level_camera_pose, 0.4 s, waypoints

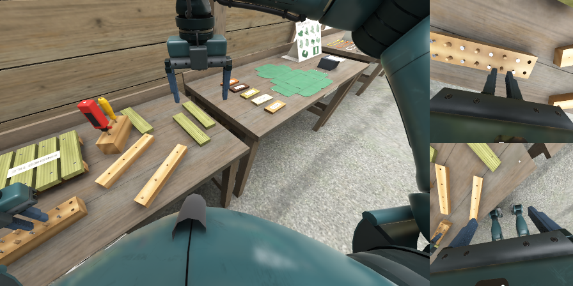R -35 185 334, 0 100 0, 99 0 12, 110. L -478 421 105, -1 100 0, 73 1 68, 20. Base. Camera 501, 0 73 68, 100 0 0
R491546334500600500599500512110 L381605276499600500573501568020 B500500500

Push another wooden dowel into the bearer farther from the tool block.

L380611276500600500573500568020
